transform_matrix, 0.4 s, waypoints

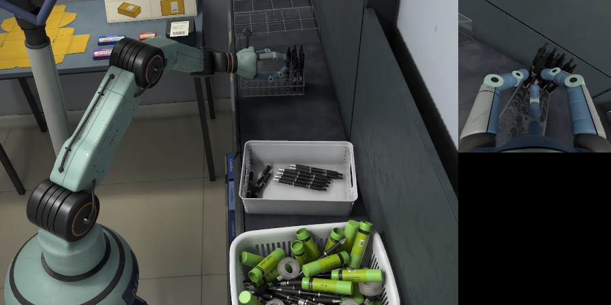R 508 587 92, 97 18 -18, 17 -98 -6, 25, tips 0 -20 147, 18 10 147, -18 10 147. Base. Camera 434 -744 1012, -7 72 -69, 100 1 -8
matrix: 0.185 0.168 0.968 0.508 -0.033 -0.984 0.177 0.587 0.982 -0.065 -0.176 0.092; gripper: 0.025; thumb: 0.000 -0.020 0.147; index: 0.018 0.010 0.147; middle: -0.018 0.010 0.147
base: 0.000 0.000 0.000

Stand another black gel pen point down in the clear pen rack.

matrix: 0.263 0.044 0.964 0.482 -0.092 -0.993 0.071 0.545 0.960 -0.107 -0.257 0.101; gripper: 0.024; thumb: 0.000 -0.020 0.146; index: 0.018 0.010 0.146; middle: -0.017 0.010 0.147
